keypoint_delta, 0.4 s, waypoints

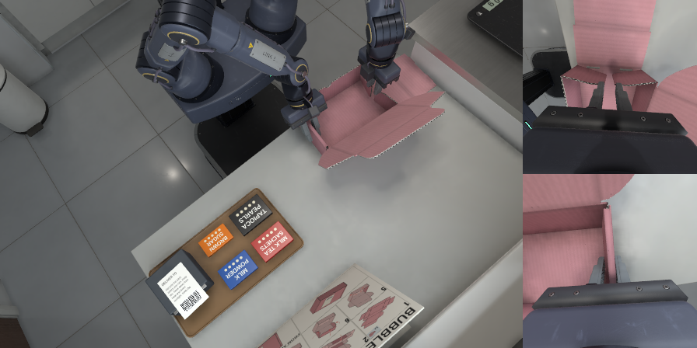R 2 1019 510, 21 92 -33, -85 0 -53, 18. L 175 973 621, 1 100 -1, 52 -1 -86, 20. Base. Camera 1051, -13 92 36, 99 14 0

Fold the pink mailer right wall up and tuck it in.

R498499498481501489512500508 L500504500501501497497500505 B500500501
